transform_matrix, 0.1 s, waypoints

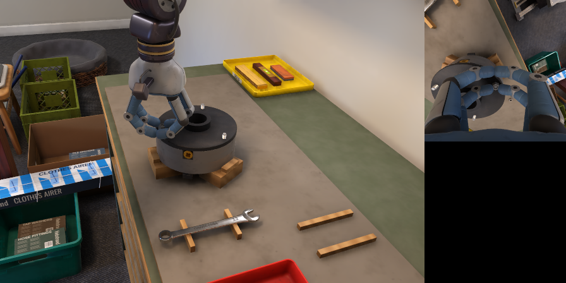R 744 194 107, 0 0 -100, -86 51 0, 0, tips 19 -7 130, 18 5 130, -18 12 131, -18 -11 132. Base. Camera 617 -377 483, 31 77 -56, 94 -35 4
matrix: -0.505 -0.863 -0.001 0.744 -0.863 0.505 0.005 0.194 -0.003 0.004 -1.000 0.107; gripper: 0.000; thumb: 0.019 -0.007 0.130; index: 0.018 0.005 0.130; middle: -0.018 0.012 0.131; ring: -0.018 -0.011 0.132
base: 0.000 0.000 0.000

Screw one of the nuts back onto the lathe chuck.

matrix: -0.902 -0.433 -0.004 0.736 -0.433 0.902 -0.001 0.201 0.004 0.001 -1.000 0.105; thumb: 0.019 -0.006 0.130; index: 0.018 0.002 0.128; middle: -0.018 0.007 0.129; ring: -0.018 -0.005 0.129
